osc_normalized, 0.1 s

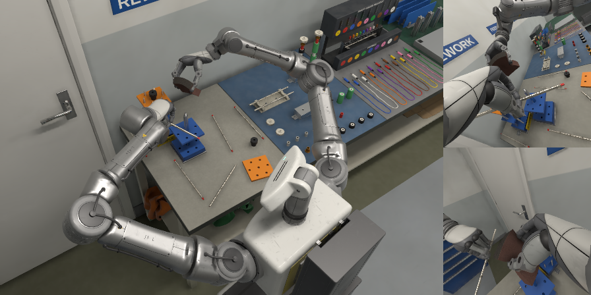R 668 -77 362, -38 70 -60, 88 48 0, 36, tips 13 19 135, 25 73 136, 7 71 136, -11 74 132. L 601 41 302, 13 -24 -96, -44 86 -27, 0, tips 18 -43 123, 19 -58 124, 7 -49 68, -11 -46 61. Base. Camera -240 538 1362, 47 -42 -78, -65 -76 1

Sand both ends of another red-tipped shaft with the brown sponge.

[0.002, -0.010, -0.035, 0.012, 0.004, -0.003, 0.58, 0.000, 0.000, 0.000, 0.000, 0.000, 0.000, 0.000, 0.000, 0.000, 0.000, 0.000, 0.000, -0.008, -0.005, 0.003, -0.032, 0.056, 0.197, 1.00, 0.000, 0.000, 0.000, 0.000, 0.000, 0.000, 0.000, 0.000, 0.000, 0.000, 0.000, 0.000, 0.000, 0.000, 0.000]
